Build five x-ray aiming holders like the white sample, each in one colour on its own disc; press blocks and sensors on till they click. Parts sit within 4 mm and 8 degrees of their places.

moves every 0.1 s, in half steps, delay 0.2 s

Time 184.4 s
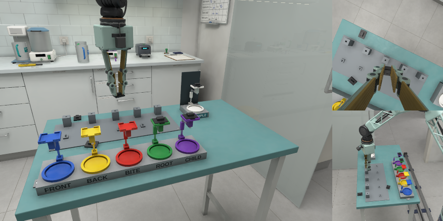C524 R454566449499600502580500560021e429412355

R532478392496516501500
R533484394494514500500
R532486392494514500500
R530486394494514500500
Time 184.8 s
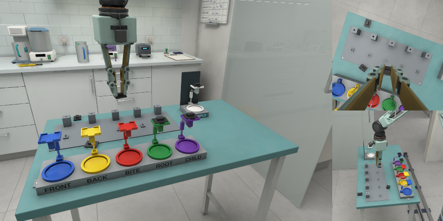C524 R460559427498600504587500550021e429401337

R532484392496516501500
R532484395497514500500
R532486398496512498500
R527496413496508498500
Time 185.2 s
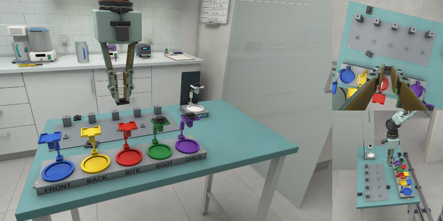C524 R467556404498600504591501540021e430394321

R522508432494506500500
R513516458
R507520480
hold
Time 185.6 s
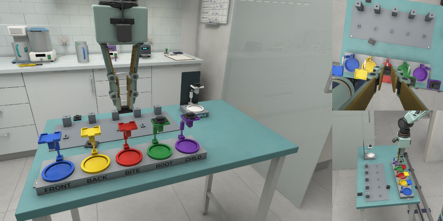C524 R472554386498600505594501534021e429390308

hold
hold
hold
R505508487
